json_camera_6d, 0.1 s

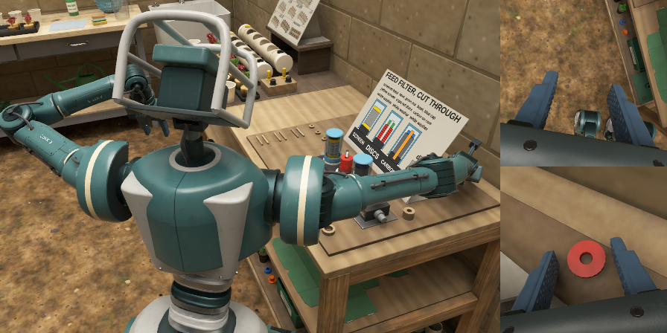R 684 29 1360, 40 16 90, 87 23 -43, 53. L -284 -107 1264, 11 60 80, 98 9 -20, 51. Base. Camera 834, -4 -83 -55
{"right": {"position": [0.684, 0.029, 1.360], "rotation": [0.279, -0.959, 0.050, 0.872, 0.231, -0.433], "gripper": 0.053}, "left": {"position": [-0.284, -0.107, 1.264], "rotation": [0.187, -0.799, 0.572, 0.976, 0.087, -0.198], "gripper": 0.051}, "base": [0.000, 0.000, 0.000]}

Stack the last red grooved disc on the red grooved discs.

{"right": {"position": [0.685, 0.028, 1.360], "rotation": [0.281, -0.959, 0.048, 0.869, 0.233, -0.437], "gripper": 0.053}, "left": {"position": [-0.284, -0.107, 1.264], "rotation": [0.187, -0.799, 0.572, 0.976, 0.087, -0.198], "gripper": 0.051}, "base": [0.000, 0.000, 0.000]}
